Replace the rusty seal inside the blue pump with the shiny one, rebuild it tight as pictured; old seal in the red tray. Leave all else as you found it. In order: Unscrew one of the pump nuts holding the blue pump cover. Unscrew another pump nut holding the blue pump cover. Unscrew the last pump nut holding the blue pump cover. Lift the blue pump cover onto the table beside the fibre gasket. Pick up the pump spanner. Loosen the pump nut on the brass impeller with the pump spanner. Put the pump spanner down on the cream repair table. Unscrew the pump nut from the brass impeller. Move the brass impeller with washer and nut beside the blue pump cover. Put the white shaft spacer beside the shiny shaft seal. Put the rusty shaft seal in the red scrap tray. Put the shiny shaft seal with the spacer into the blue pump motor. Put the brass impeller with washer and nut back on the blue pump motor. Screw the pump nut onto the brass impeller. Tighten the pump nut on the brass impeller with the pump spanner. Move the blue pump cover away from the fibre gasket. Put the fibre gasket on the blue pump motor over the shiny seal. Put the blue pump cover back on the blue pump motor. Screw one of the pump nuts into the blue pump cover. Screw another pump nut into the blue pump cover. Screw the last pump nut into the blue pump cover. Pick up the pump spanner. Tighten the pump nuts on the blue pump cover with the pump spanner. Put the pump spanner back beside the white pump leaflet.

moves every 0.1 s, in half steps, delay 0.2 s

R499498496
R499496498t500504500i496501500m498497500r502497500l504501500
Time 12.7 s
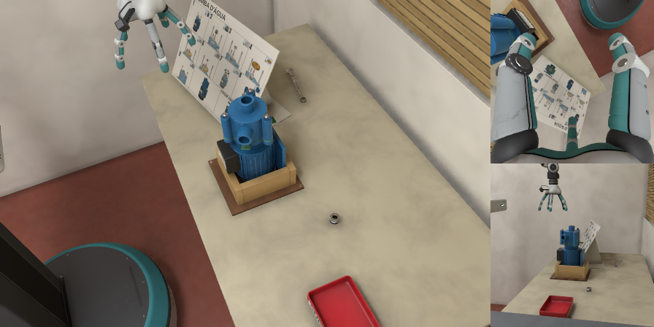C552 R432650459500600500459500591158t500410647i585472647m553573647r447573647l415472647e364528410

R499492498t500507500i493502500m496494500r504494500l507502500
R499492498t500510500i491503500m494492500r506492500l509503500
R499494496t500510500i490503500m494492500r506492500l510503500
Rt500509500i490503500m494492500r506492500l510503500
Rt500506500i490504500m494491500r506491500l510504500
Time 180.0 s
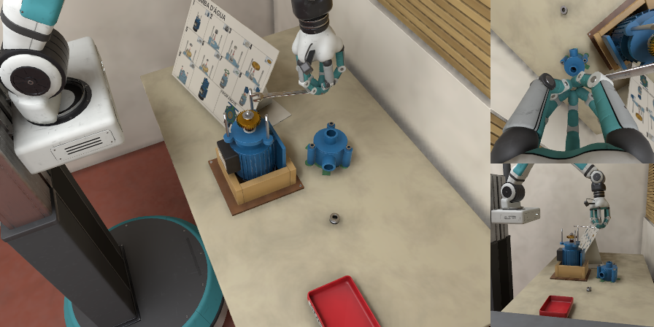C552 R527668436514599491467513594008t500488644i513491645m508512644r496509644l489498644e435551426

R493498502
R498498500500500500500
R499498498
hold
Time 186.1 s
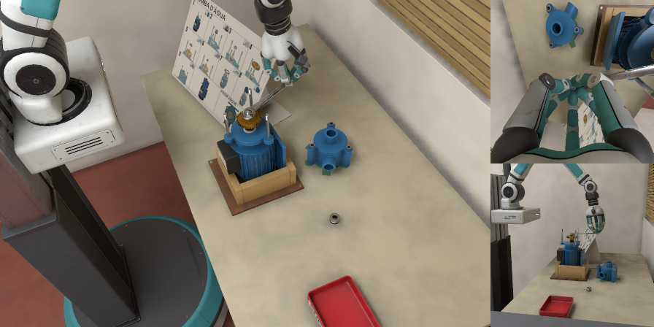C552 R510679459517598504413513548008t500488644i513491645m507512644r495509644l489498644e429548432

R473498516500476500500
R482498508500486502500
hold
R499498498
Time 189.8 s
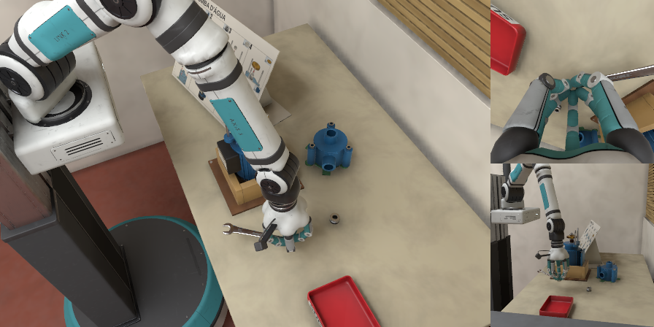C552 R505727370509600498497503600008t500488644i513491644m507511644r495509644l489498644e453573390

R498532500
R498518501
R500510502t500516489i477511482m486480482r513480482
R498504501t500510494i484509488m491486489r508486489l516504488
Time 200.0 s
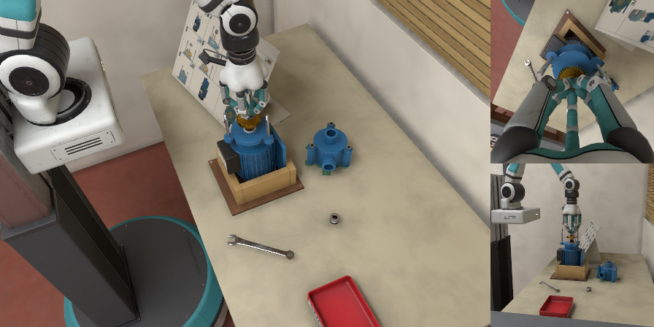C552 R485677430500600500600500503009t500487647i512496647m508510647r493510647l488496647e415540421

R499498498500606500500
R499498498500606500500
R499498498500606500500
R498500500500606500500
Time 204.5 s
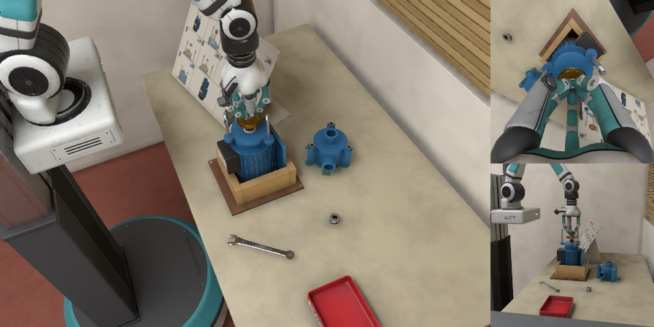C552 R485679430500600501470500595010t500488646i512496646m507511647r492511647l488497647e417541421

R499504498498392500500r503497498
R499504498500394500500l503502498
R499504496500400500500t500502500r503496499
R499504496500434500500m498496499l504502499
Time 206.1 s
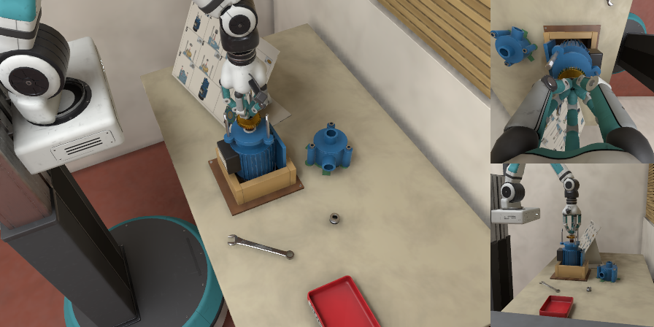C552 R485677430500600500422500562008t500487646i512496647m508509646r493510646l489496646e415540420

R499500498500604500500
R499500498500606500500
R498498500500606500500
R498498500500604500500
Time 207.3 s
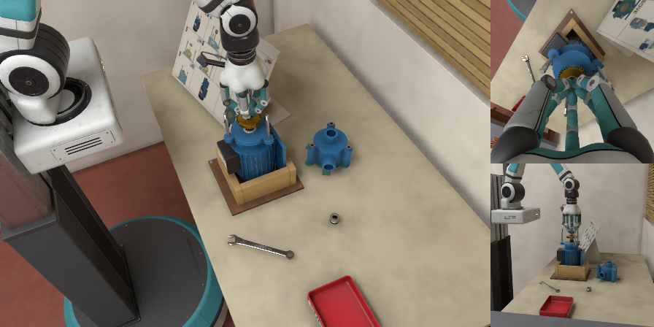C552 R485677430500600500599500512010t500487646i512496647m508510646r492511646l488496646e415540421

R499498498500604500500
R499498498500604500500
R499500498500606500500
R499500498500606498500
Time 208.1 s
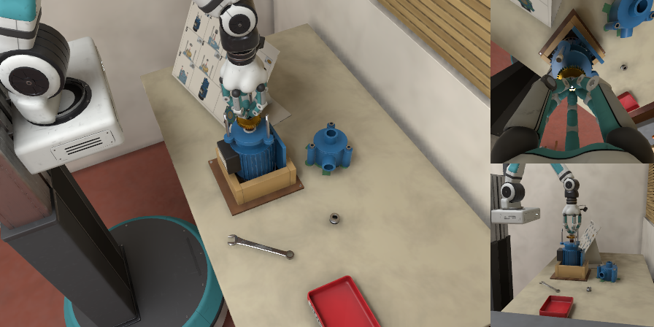C552 R485677430500600500514500401010t500487646i512496647m508510646r492511646l488496646e415540421

R499498498500604500500
R499498498500606500500
R499498498500606500500
R498500500500596500500
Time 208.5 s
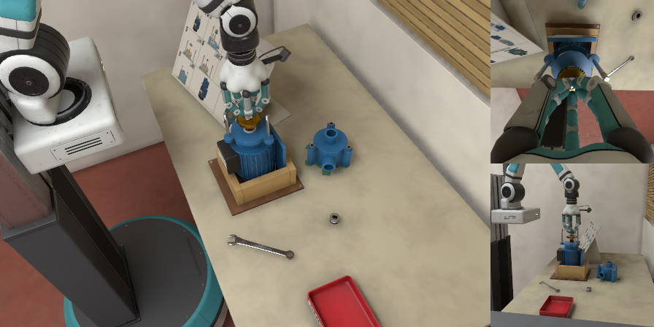C552 R485677430500600500440500420010t500487646i512496647m508510646r492511646l488496646e415540420

R498500500500560500500
R499498498500522500500
hold
hold
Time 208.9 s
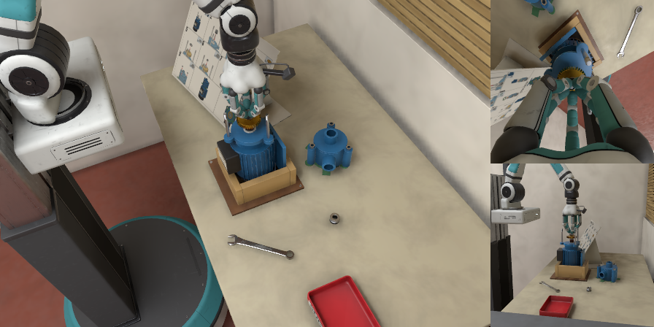C552 R485678430500600500407500464010t500487646i512496647m508510646r492511646l488496646e415540421

R498508500
R498514500500494500500
R498512500500458500500
R499506498500416500500l501500500
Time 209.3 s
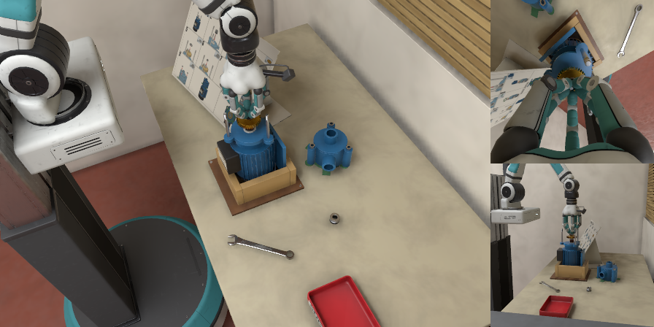C552 R484679430500600500407500464010t500487646i512496647m508510647r492511646l488496646e416541421

R499504498500398500500t500501500m499499500r501499500
R499504498500394500500i499500500
R499502498500394500500t500502500m500498500r502499500
R499504498500394500500i498500500r502499500l502501500
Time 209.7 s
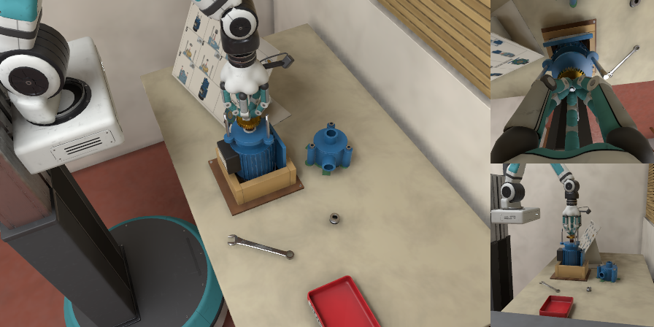C552 R485679430500600500442500418011t500486647i513497647m507511647r491511647l487495647e417541421

R499504498500392500500
R499504498500392500500t500503499m500498499l502502499
R499504498500394500500i497499499r503499499
R499504498500394500500m500497499l502503499
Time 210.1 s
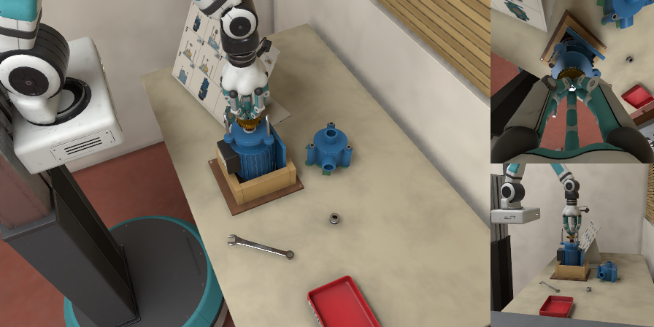C552 R485679430500600500517500401011t500486648i513497647m508511647r491510647l488495647e417541421

R499504498500394500500t500503498
R499504496500394500500l502503499
R499504496500394500500t500503498i497499498m499497499r503499498
R499504498500394500500i496499498l502503498
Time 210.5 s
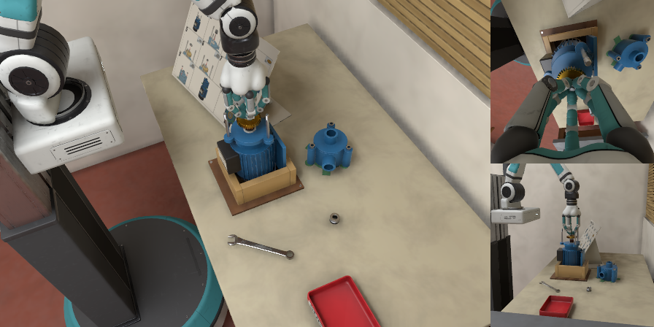C552 R485679430500600500581500442010t500487647i513496647m508511647r492510647l488495647e417541421

R499504498500392500500t500504498
R499502498500392500500m498497498
R499502496500394500500i495500498
R499502496500394500500m498496498
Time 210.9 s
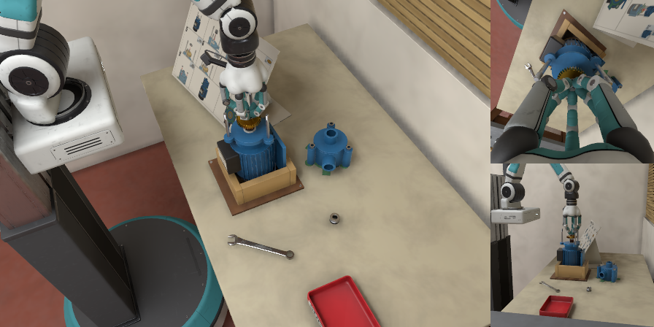C552 R485679430500600500599499516010t500487647i513496647m508511647r493511647l488496647e417541421

R499502498498394500500r502498499
R499502498498394500500
R499502498500394500500m497495497r503497499
R499502496500394500500i495501498l503501499
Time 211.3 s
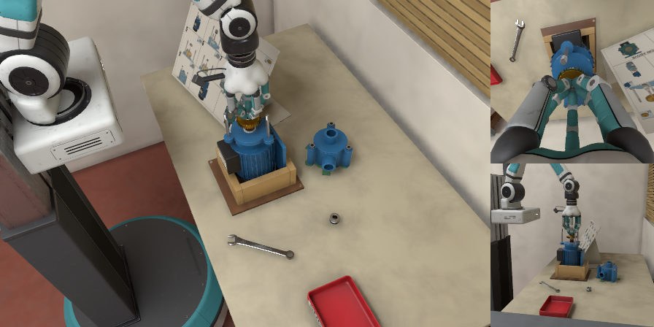C552 R484679430500600500559500581011t500487647i513496647m508511647r492511647l488497647e417541421

R499502496500394500500
R499502498500392500500
R499502498500392500500m496494496
R499502498498394500500m496494496r503497497
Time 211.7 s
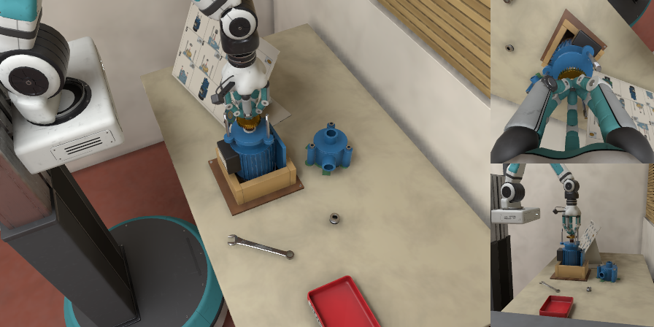C552 R485679430500600501485499599011t500488647i512496647m508512647r492511647l488496647e417541421

R499502498498394500500i495501497m496494496r503496497
R499502496500394500500r504496497
R499502496500394500500m497493497l504501498
R499502498500404498500
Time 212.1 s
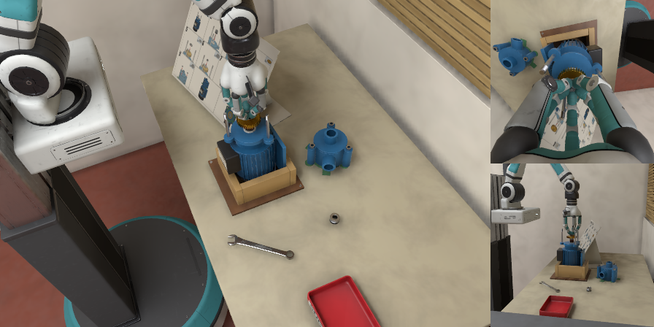C552 R484679430500600500420500560010t500487647i512496647m508511647r492511647l488496647e417541421

R499502498500440500500l504502498
R499502496500478500500
Rt500504498i495502498
Rm496493496r505496497
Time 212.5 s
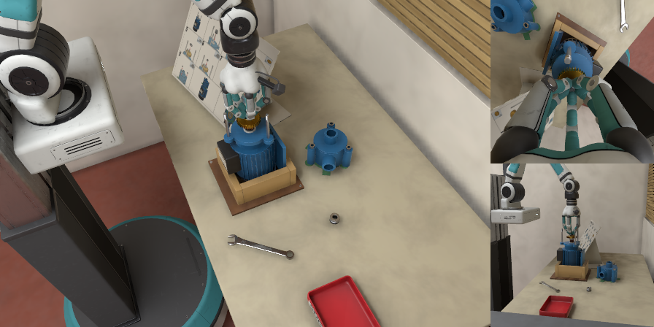C552 R484679430500600500400500509010t500487647i512496646m508511647r492511647l488496647e417541421

R499500498
R499492498
R499486496500510500500r506496497
R499488496500548500500i495502497l505502497
R499494498500584500500t500501499i498501499m498497498r503497498l504502498
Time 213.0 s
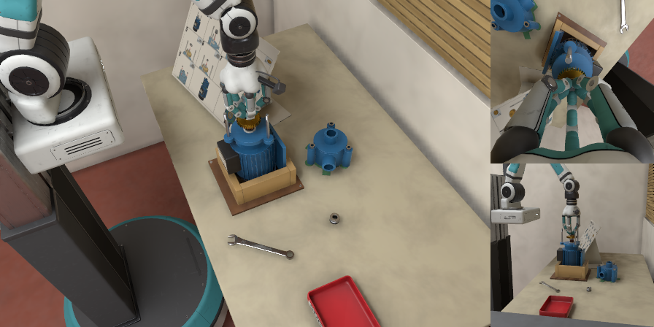C552 R484679430500600500400500509010t500487647i512496647m508510647r492511647l487496647e416541421

R500498500500600500500t500499500i501500500m500501500r499500500l500500499
R500498500500604500500m500502500l499500500
R499500498500606500500m500502500r499501500
R499500498500604500500m500501500
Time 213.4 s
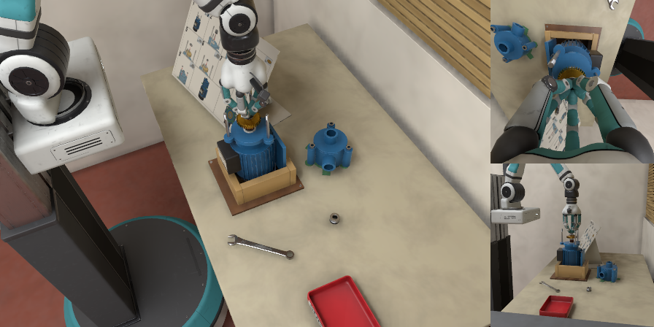C552 R485677430500600500418500557007t500488646i511496647m507508646r494509646l489497646e415540421

R499498498500604500500
R498498500500604500500
R498498500500604500500r500499500
R499500498500606500500
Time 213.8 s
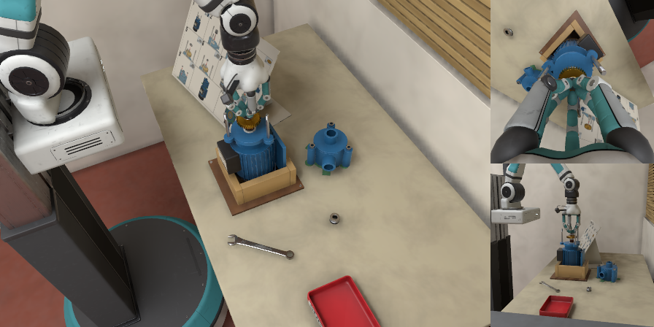C552 R485677430500600500482500598009t500488646i512496647m508510646r493511646l488496646e415540421

R499500498500606498500
R499498498500604498500
R498498500502604500500
R498498500502604500500
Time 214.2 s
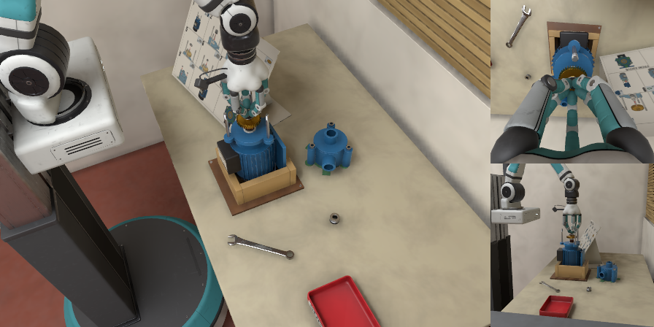C552 R485677430500600500557500582009t500488646i512496647m508510646r492511647l488496646e415540421

R499500498500604500500
R499498498500604500500
R499498498500606500500
R499498498500606500500
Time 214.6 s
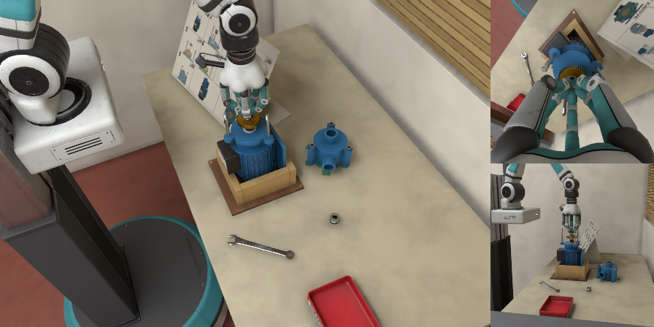C552 R485677430500600500598500519009t500488646i512496647m508510646r492511647l488496646e415540421

R498500500502604500500
R498500500502604500500
R499498498500604500500
R499498498500604500500
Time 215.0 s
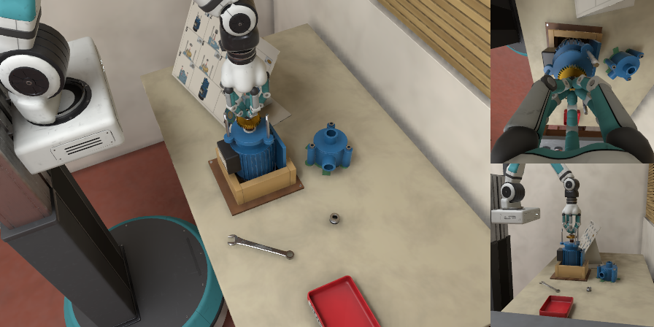C552 R485677430500600500583500444009t500488646i512496647m508510646r492511647l488496646e415540421

R499498498500604500500
R499498498500606500500
R499498498500606500500
R498500500500604500500
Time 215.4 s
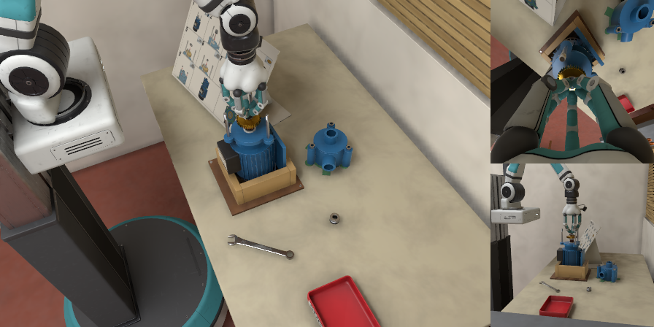C552 R484677430500600500520500402009t500488646i512496647m508510646r492511647l488496646e415540420

R498500500500604500500
R499498498500604500500
R499498498500604500500
R499498498500592500500
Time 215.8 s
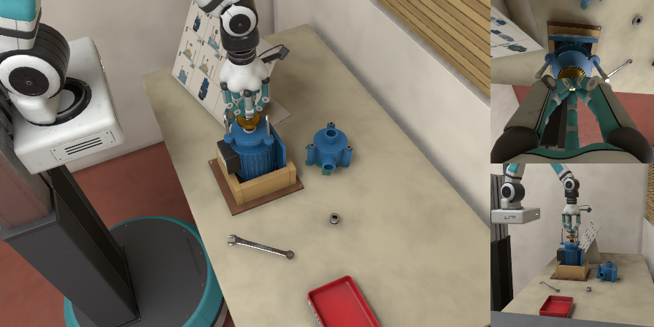C552 R485677430500600500445500416009t500488646i512496647m508510646r492511647l488496646e415540421

R498498500500554500500
hold
hold
R499508498
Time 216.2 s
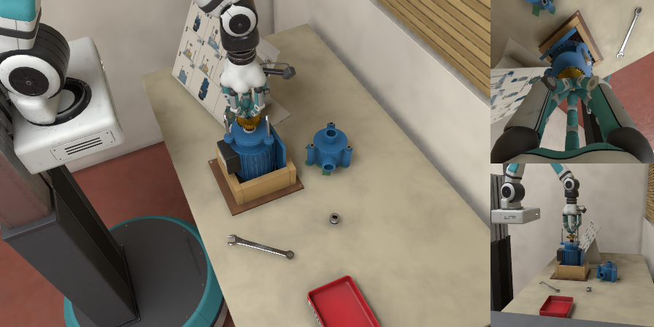C552 R485677430500600500407500464009t500488646i512496647m508510646r492511647l488496646e415540420

R499516498500492500500
R499512498500456500500
R499506498500418500500l501500500
R499504498500398500500t500501500l502500500
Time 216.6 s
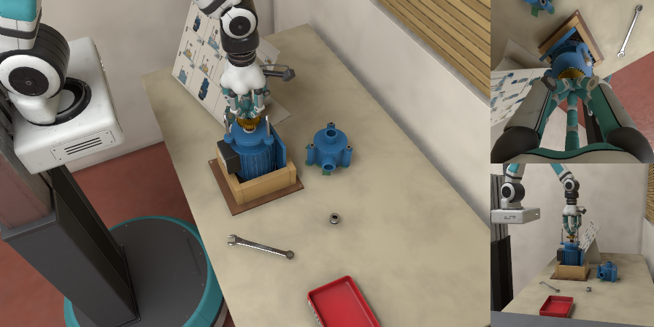C552 R485678430500600500407500463009t500487646i512496647m508510646r492511647l487496646e416541421

R499502498500394500500
R499500498500394498500t500502500r502499500
R499502498500394498500m500498500l503501499
R499502498500392500500
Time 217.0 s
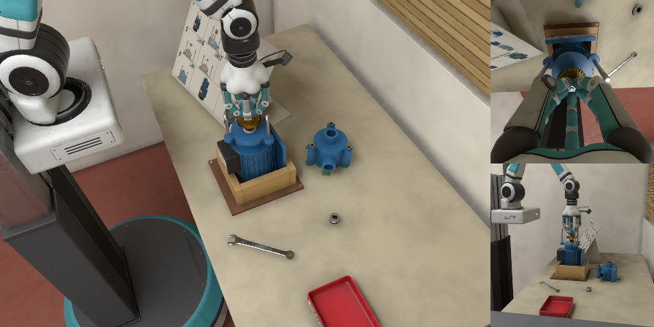C552 R485679430500600500451500413011t500486647i513496647m507511646r491511647l487495647e417541421

R499502498500392500500t500503499i498500499m500498500l502502499
R499502498500394500500i497500499r502499499l502503499
R499502498500394500500t500503498m500497500r503499499
R499500498500394500500i496500499
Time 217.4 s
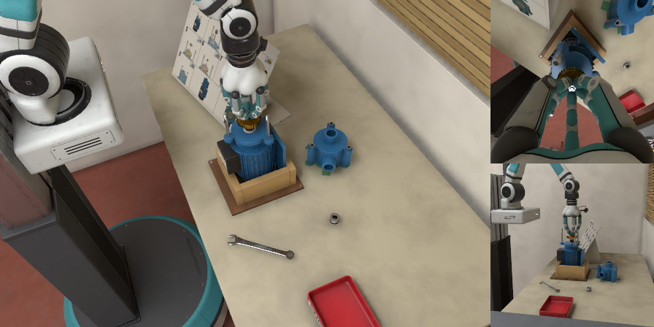C552 R485679430500600500527500404011t500486648i514496647m508511647r492510647l488494647e417541421

R499500498500394500500t500503498
R499502498500394500500t500504498i495500498m499497498l503502498
R499502498500394500500r502499498l503502498
R499502498500394500500i494500498
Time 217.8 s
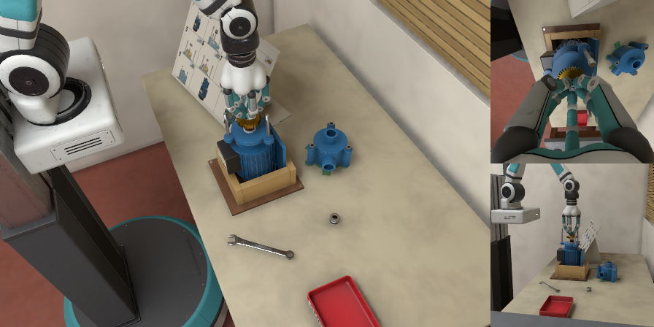C552 R485679430500600500587500450010t500486647i514496648m508511648r493510647l488496647e417541421

R499500498500392500500
R499500496500392500500i494500497
R499500496500394500500t500504498i494500497r502498499
R499500498500394500500i493500496m499496498l503502498
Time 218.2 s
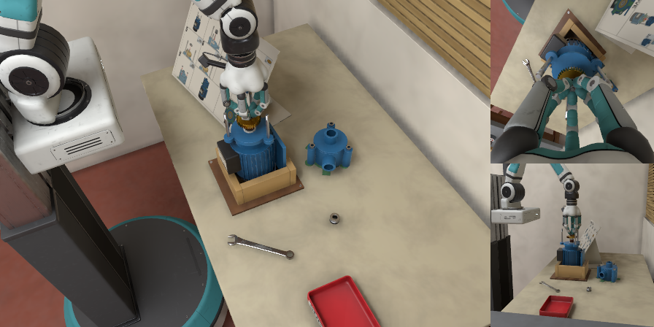C552 R485679430500600500597500526010t500487647i514496648m508511647r493511647l488496647e417541421

R499500498500394500500t500504498
R499500498500396500500m499495498
R499500498500396498500m498495498
R499500498500394498500i493501496r503497498
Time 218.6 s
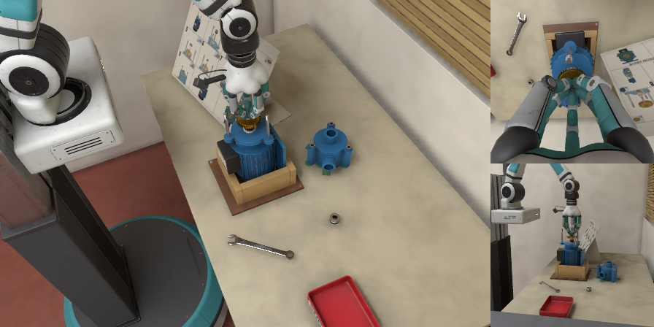C552 R484679430500600500550500587011t500487647i513495647m508511647r492511647l488497647e417541421

R499500498498394500500l503501498
R499500498498396500500m498494497r503496498
R499500498500396500500
R499500498500396500500t500504498i494502497
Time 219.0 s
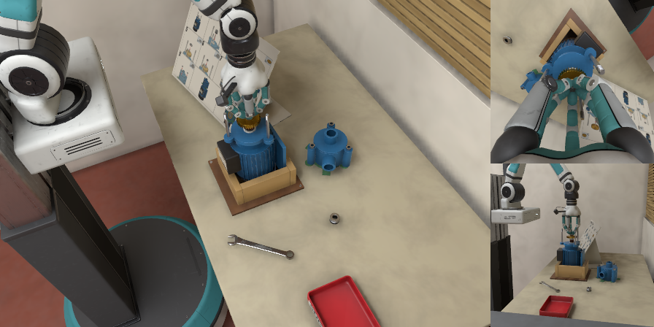C552 R485679430500600500474500597010t500488647i512495647m508512647r492511647l488497647e417541421

R499500498500396500500m499493497l504501499
R499500498500394500500
R499498498500404500500r504496498
R499500498500442498500m498493497
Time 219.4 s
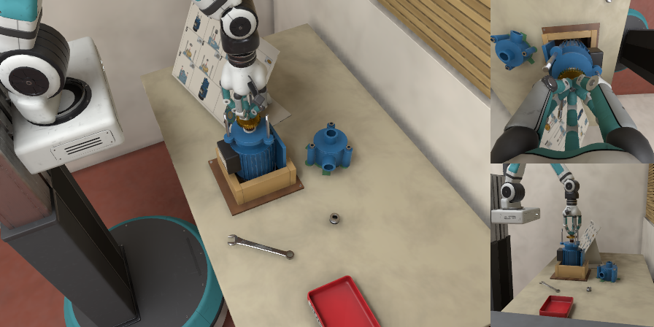C552 R485679430500600500414500551010t500487647i512495647m508511647r492511647l487496647e417541421

Ri493502497
Rt500504497i493503496r504496497
Rl505501497
R499498496r505496497
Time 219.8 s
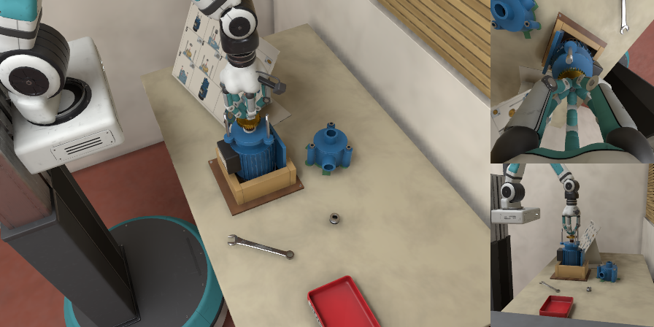C552 R485679430500600500400500507010t500487647i512495647m508511647r492510647l488496647e416541421

R499490496m497493496
R499484498500510500500i492503496m496492496r506494496l507503496
R499484498500548500500t500510495i486505492m491487491r510487491l515505491
R499492498500586500500t500508496m492490492
R500498498500602500500m492490492
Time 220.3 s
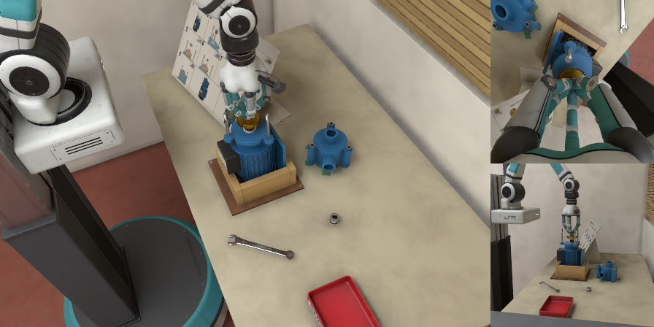C552 R484677430500600500401500510007t500488645i510496646m507508646r493510647l489496646e415540421

R500500498500604500500t500498501i502500501m500502501r499501501l498500501
R499500498500572500500t500499500i499501499m499500499r501498499l501501499
R498498500500530500500t500506497i490504494m493492494r507491494l510503494
R498498500t500513493i481507488m488484488r512483487l519506488
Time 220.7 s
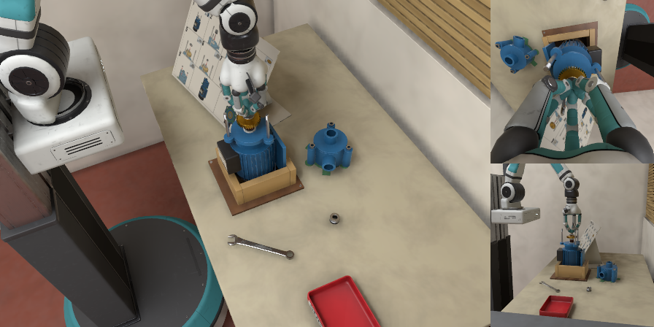C552 R485677430500600500430500572004t500489645i510496646m506508645r494508646l490497645e415540420

Rt500514492i480507486m487483486r513482485l520507486
R499498498500500500500t500508496i488504493m492490493r508489492l511504493
R498500500500506500500t500500499i498502499m498498499r501497498l501501499
R498500500500518500500t500498501i503500501m501502501r497502501l497500501
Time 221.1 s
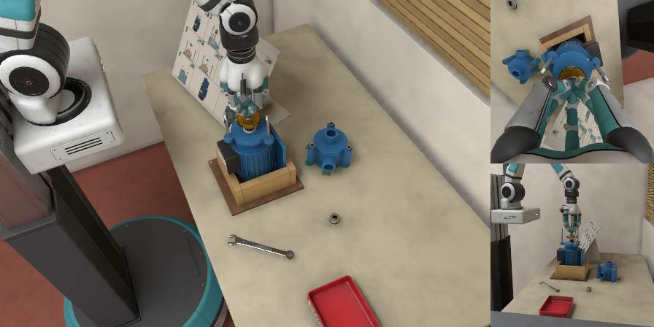C552 R485677430500600500440500580002t500490645i508497645m506507645r495507646l492497645e415540421

R498500500502550500500t500500499i500501499m499499499r500498499l500501500
R499498498502584500500t500502499i497502498m497497498r502496498l503502499
R499498498500602500500r502495497l503502498
R499498498500604500500
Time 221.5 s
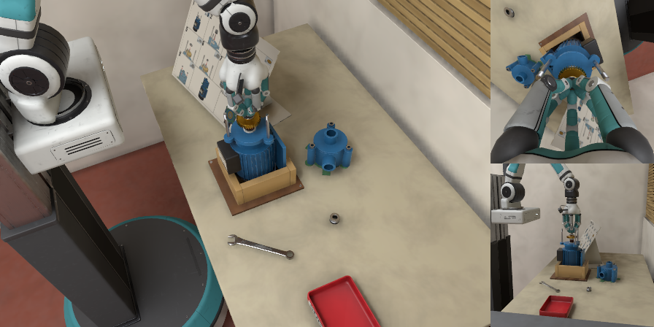C552 R484677430500600500456500590008t500488646i511496646m507509646r493509647l489496646e415540421

R498498500500604500500i497502498
R499498498500604500500m498497498
R499498498500606500500
R499498498500606500500r502496498
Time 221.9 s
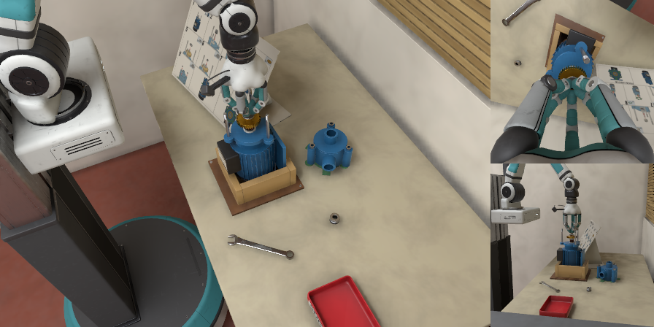C552 R484677430500600500530500595006t500488646i510496646m506508646r493509646l489496646e415540421

R498498500500604500500t500502499
R498498500500604500500
R499498498500604500500
R499498498500604498500
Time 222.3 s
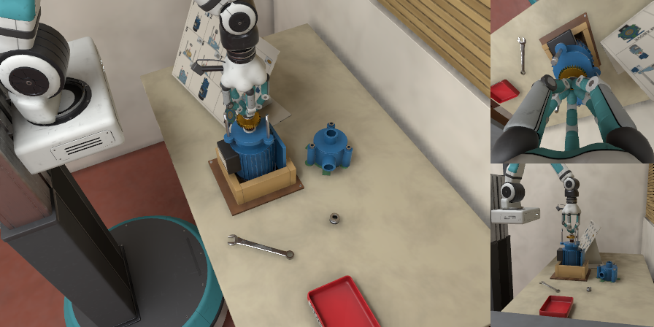C552 R484676430500600500589500546006t500488646i510496646m506508646r493509646l489496646e415540421

R499498498500606498500
R499498498502606500500
R500498498502604500500
R500498498500604500500
